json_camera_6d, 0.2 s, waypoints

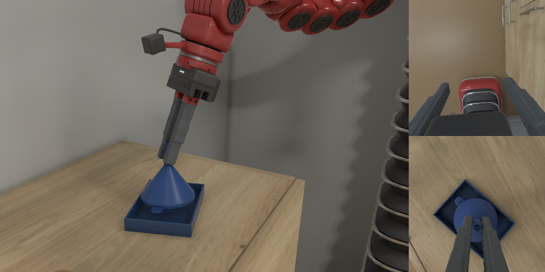R -57 28 610, -32 94 14, -48 -28 83, 13. L 291 -50 258, -2 95 32, -89 -16 43, 80. Camera 319, 3 -95 -31
{"right": {"position": [-0.057, 0.028, 0.610], "rotation": [-0.818, -0.196, -0.540, -0.480, -0.285, 0.830], "gripper": 0.013}, "left": {"position": [0.291, -0.050, 0.258], "rotation": [-0.456, 0.270, -0.848, -0.890, -0.165, 0.426], "gripper": 0.080}}

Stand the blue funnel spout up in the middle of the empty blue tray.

{"right": {"position": [-0.056, 0.044, 0.615], "rotation": [-0.816, -0.198, -0.543, -0.479, -0.293, 0.827], "gripper": 0.009}, "left": {"position": [0.291, -0.050, 0.258], "rotation": [-0.456, 0.269, -0.848, -0.890, -0.166, 0.426], "gripper": 0.080}}
